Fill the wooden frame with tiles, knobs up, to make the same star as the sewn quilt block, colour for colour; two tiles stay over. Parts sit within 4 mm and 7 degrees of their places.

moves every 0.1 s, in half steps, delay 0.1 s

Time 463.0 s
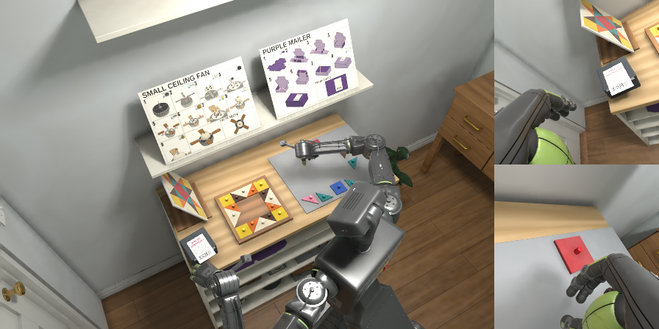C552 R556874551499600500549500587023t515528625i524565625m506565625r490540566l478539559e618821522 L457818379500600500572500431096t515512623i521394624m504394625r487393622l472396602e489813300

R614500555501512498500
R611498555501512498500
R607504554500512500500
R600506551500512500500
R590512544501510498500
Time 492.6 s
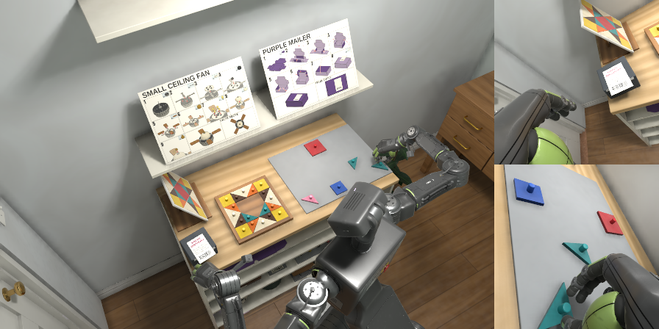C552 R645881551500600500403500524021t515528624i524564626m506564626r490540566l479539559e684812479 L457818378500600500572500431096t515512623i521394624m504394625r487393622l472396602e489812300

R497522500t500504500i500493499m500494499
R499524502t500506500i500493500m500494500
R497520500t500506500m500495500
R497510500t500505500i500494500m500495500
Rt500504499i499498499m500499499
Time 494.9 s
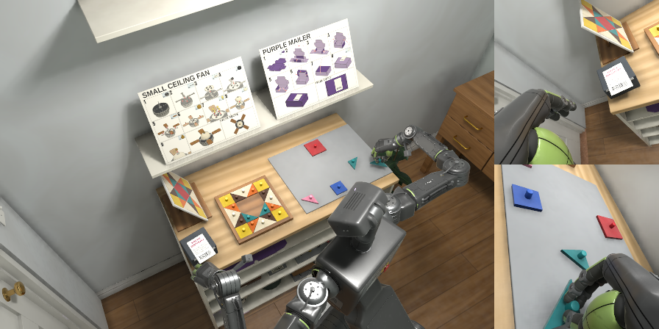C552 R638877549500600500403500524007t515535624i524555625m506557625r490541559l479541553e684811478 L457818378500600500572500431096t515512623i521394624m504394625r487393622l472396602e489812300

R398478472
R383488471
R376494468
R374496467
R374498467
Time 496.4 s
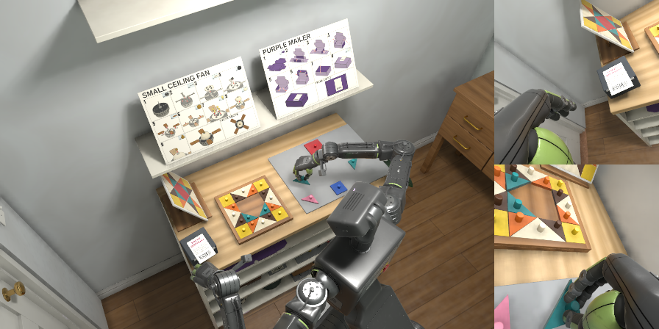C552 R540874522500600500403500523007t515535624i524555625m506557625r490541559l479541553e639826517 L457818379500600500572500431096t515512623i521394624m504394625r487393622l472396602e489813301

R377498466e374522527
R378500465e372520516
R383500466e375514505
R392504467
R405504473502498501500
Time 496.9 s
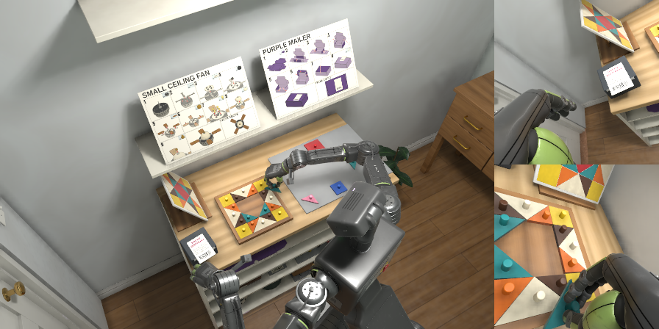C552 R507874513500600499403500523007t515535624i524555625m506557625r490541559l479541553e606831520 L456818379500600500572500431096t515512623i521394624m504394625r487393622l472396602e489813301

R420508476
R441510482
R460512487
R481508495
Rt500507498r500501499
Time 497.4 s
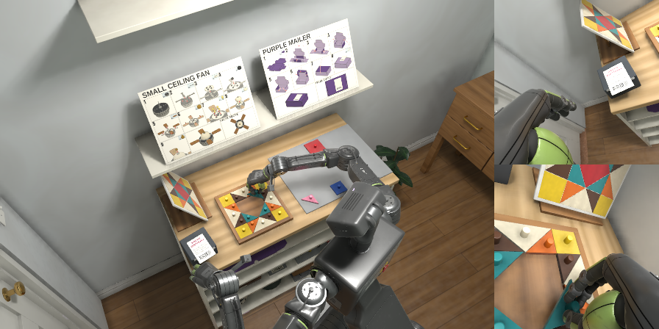C552 R492877508500600500402500522007t515535624i524555625m506557625r490541559l479541553e592833517 L456818378500600500572500431096t515512623i521394624m504394625r487393622l472396602e489813301

hold
hold
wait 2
R506498499
hold
R506496499
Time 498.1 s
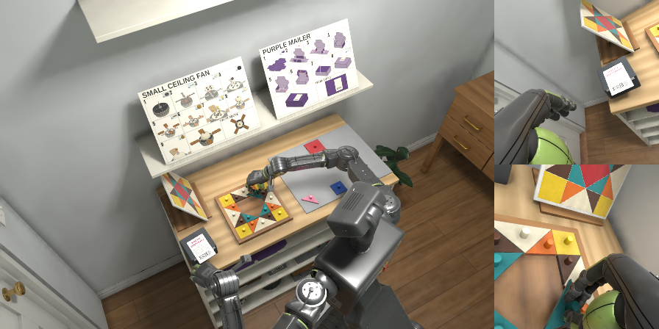C552 R492877508500600500402500522007t515535624i524555625m506557625r490542558l479541553e591833517 L456818379500600500572500431096t515512623i521394624m504394625r487393622l472396602e489813301

hold
hold
hold
R503512502498504499500
R503524502497506500500
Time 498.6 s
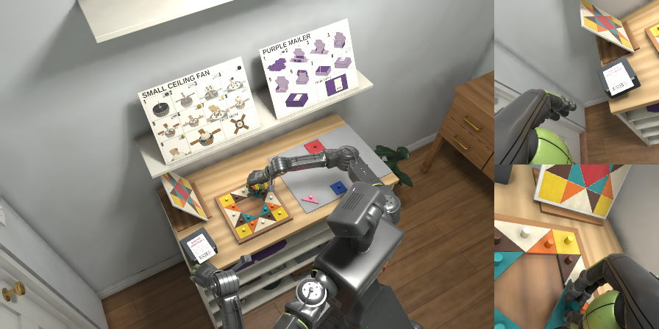C552 R492877508500600500403500522007t515535624i524555625m506557625r490542558l479541553e592833517 L456818379500600500572500431096t515512623i521394624m504394625r487393622l472396602e489813301

R503528502
R503520502
R504512501
R503506502
hold
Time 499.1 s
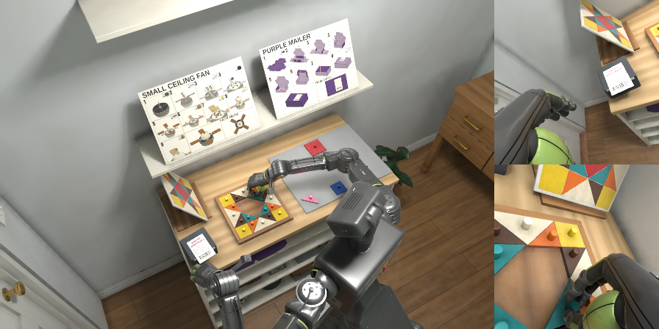C552 R493883509500600498403500525007t515535624i524555625m506557625r490542558l479541553e592837517 L456818379500600500572500431096t515512623i521394624m504394625r487393622l472396602e489813301

R503500502
R503502502
R503504502
hold
R503500500
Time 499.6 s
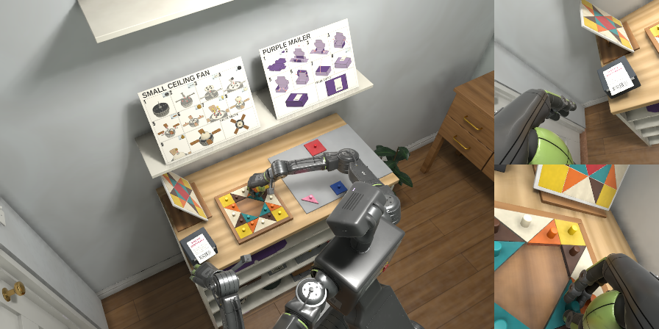C552 R493884509499600498403500525007t515535624i524555625m506557625r490542558l479541553e592837516 L456818378500600500572500431096t515512623i521394624m504394625r487393622l472396602e489813301

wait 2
Rt500503499i500499499m500499499
R503498500t500499500i500499500m500499500
Rt500498500i500502500m500502500
R502496501t500496500i500504500m500504500
R502492501t500493500i501510500m500508500r500500502l500499501
R503484500i500509500m500507500r500499504l500500503
R504470501t500498500i499505500l500498505e501478506
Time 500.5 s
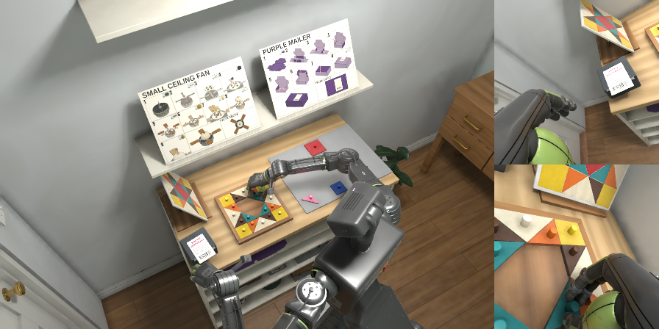C552 R493884509500600498403500525016t515530624i524560625m506561625r490542558l479541553e592837516 L456818379500600500572500431096t515512623i521394624m504394625r487393622l472396602e489813301

R512458504500502500500r500500503
R536458512500508500500r500500503l501499503
R563468523500514500500
R587478534499518502500r500500502l500500501
R602488541500520500500l500500501
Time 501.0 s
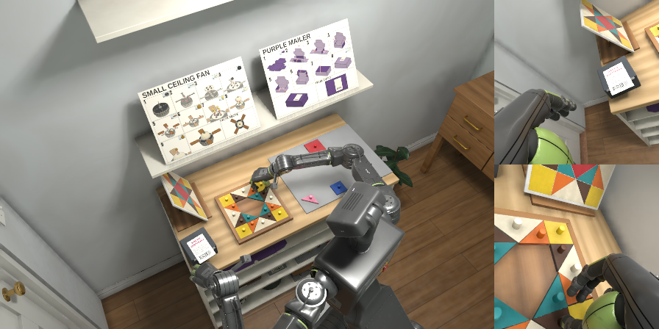C552 R502875513499600499405500532023t515528624i523565625m506566625r490541564l479539559e604832520 L456818378500600500572500431096t515512623i521394624m504394625r487393622l472396602e489813301

R613494543498522499500r500499501
R616496546498524499500r500499501
R619498546501524498500
R619498546501524498500e612474482
R619498546500524500500
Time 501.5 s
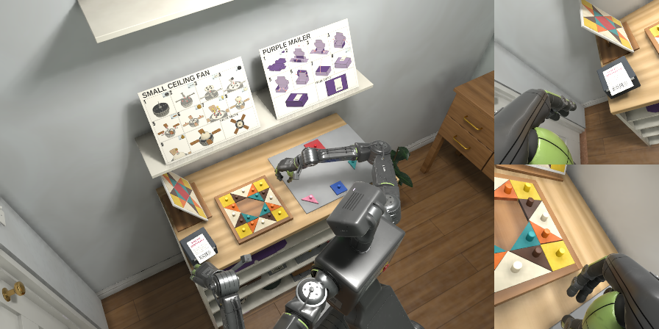C552 R529874524499600499413500549023t515528624i523565625m506566625r490540566l479539560e627830520 L457818379500600500572500431096t515512623i521394624m504394625r487393622l472396602e489813300

R618498547500524500500
R618500547500524497500
R618498547498526499500
R617498544500524500500
R616500546501524498500
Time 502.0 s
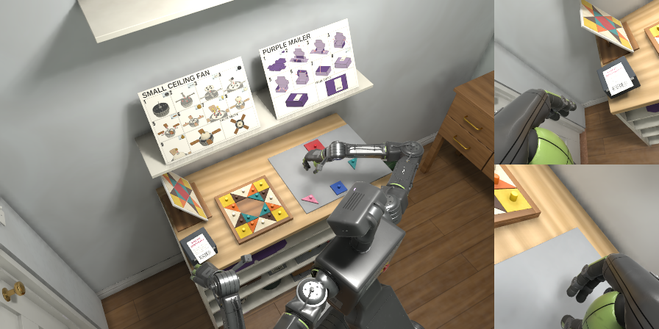C552 R561874537499600499427500568023t515528624i523565625m506566625r490540566l479539560e656822510 L457818379500600500572500431096t515512623i521394624m504394625r487393622l472396602e489812300

R616500546500524497500
R614502545498524499500
R610504544500524500500
R606508543501522498500e538478454
R594512539501520498500e529488462
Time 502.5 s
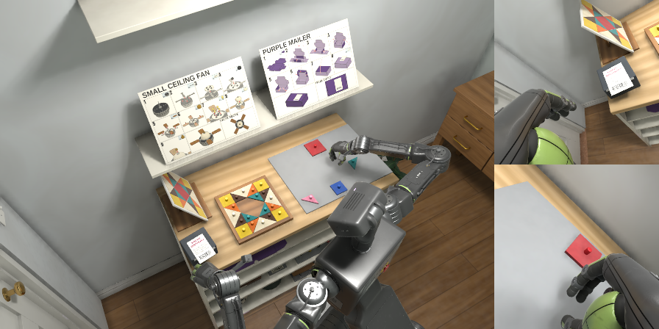C552 R592874549499600499444500583023t515528624i523565625m506566625r490540566l479539560e673812494 L457818378500600500572500431096t515512623i521394624m504394625r487393622l472396602e489812300

R577516531500516500500
R557524524500512500500
R539528515501508498500
R520518507
R505504504498502499500
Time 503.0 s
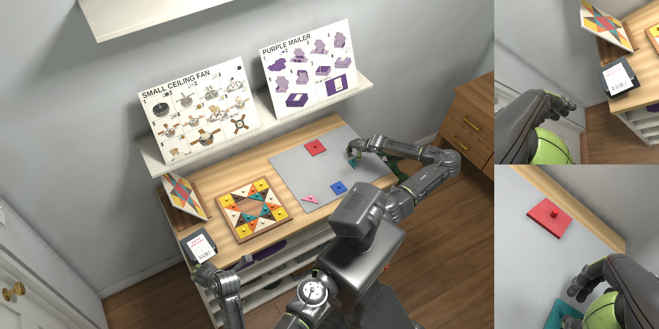C552 R612880556499600500456500590023t515528624i523565625m506566625r490540566l479539560e678809488 L457818378500600500572500431096t515512623i521394624m504394625r487393622l472396602e489813300

hold
hold
hold
R498500499
R498506499t500505500i500496500m500496500
R500518500
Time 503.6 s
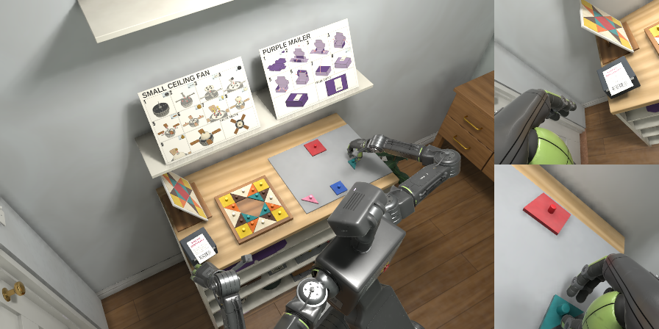C552 R612881557500600499456500590023t515528624i523565625m506566625r490540566l479539560e678809488 L457818378500600500572500431096t515512623i521394624m504394625r487393622l472396602e489813300

R499524502i500496500m500496500
R499524502t500504500i500496500m500496500
R498516499t500504500i500496500m500496500
R498506499t500504500i500495500m500496500
Rt500499500i501500500m500496500
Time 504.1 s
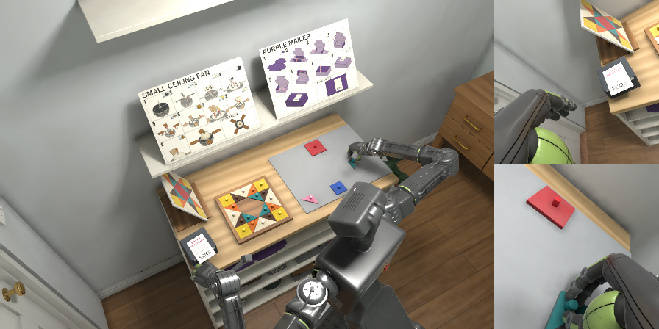C552 R612886557500600499456500590010t515534624i524559625m506559625r490540566l479539560e677810489 L457818379500600500572500431096t515512623i521394624m504394625r487393622l472396602e489813300

Ri500501500m500496501
Rt500502499i500498499m499500500
Rt501507498i499496499m500499498r500500499l500500499
Rt501509498i499495499m500499498r500500497l500500497
Rt501507498i499496499
Rt501506499r500500497l501500497
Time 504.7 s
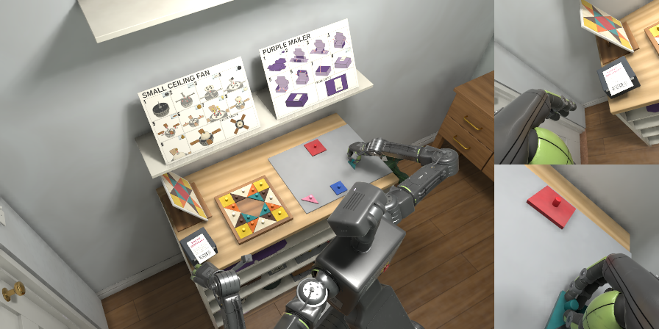C552 R612886557500600500456500590007t515536624i524558626m506556624r490540564l479539558e677810489 L457818378500600500572500431096t515512623i521394624m504394625r487393622l472396602e489813300

R499488502r500500497
R497466500l501501498
R484450495t501506498r499501498l500501498
R459450484i499495499
R432460473
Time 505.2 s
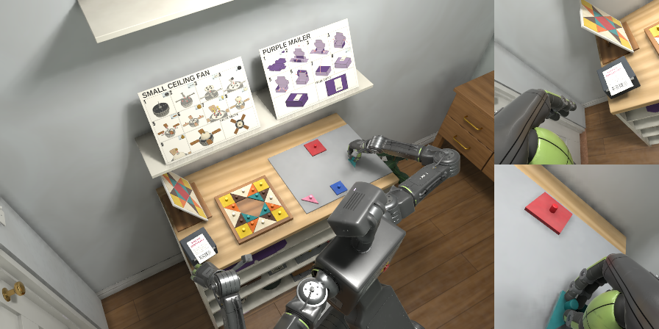C552 R610879556500600499456500590007t515536624i524558626m506556624r490541560l479540554e678809488 L457818379500600500572500431096t515512623i521394624m504394625r487393622l472396602e489813300

R410474464r500501499l500501499
R390486456
R381492452
R376496451
R373498448
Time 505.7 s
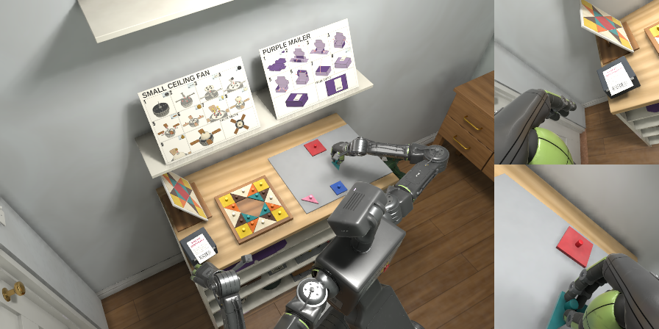C552 R583873544500600500457500590007t515536624i524558626m506556624r490541559l478541553e665817503 L457818378500600500572500431096t515512623i521394624m504394625r487393622l472396602e489813300

R373498448
R376500448e384540562
R376500448e373534554
R378498449e367530542
R376500448e361528530
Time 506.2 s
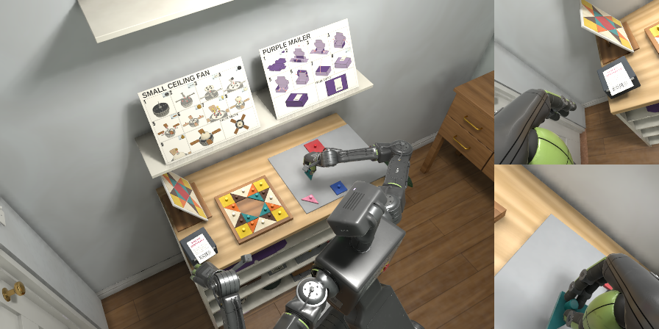C552 R549873530500600499457501590007t515536624i524558626m506556624r490541559l478541553e633828519 L457818379500600500572500430096t515512623i521394624m504394625r487393622l472396602e489813300

R376498448502500501500e361522517
R377500446e359518503
R376498445e359514490
R376498448e363506478
R379498448
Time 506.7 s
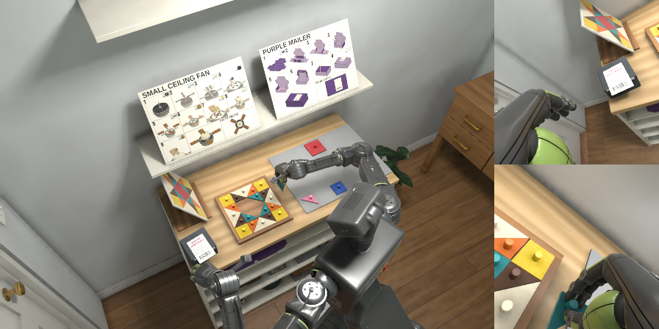C552 R515874516500600499457501590007t515536624i524558626m506556624r490541559l478541553e595832518 L456818379500600500572500431096t515512623i521394624m504394625r487393622l472396602e489813301

R380500449502498501500
R386502451
R400504456502500501500
R414506462
R429510471i499495498m500499501r500501499e434494452
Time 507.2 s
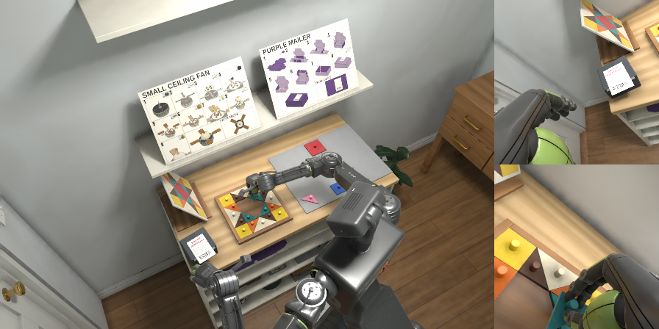C552 R485875503501600500457501590007t515536624i524558626m506556624r490541559l478541553e566833504 L456819378500600500572500431096t515512623i521394624m504394625r487393622l472396602e489813301

R449512478
R471510488
R491504496
hold
hold
